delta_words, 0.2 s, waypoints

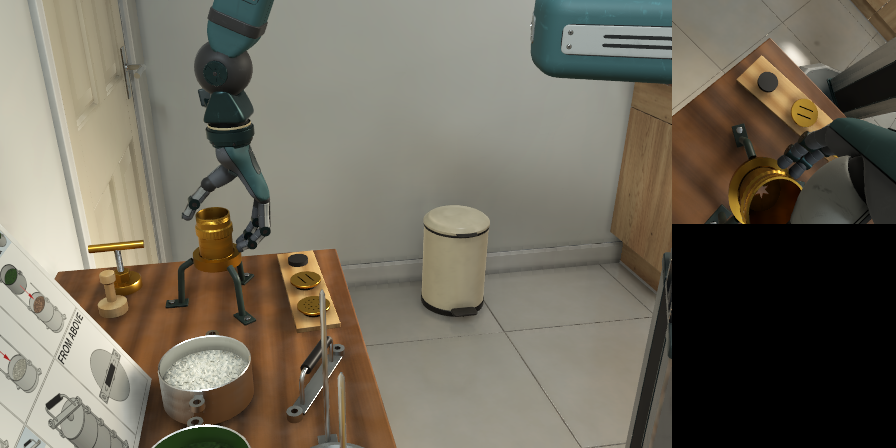R -186 394 869, -59 80 -10, 79 59 13, 75, tips 16 2 125, 23 91 125, 6 92 125. Base. Camera 1371, -1 41 91, 100 3 0

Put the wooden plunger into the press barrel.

R right 2 up 41 away 7 tipaway 1 ccw 17 tipleft 5 open 6t500497499i500503500m501503499 B500500500
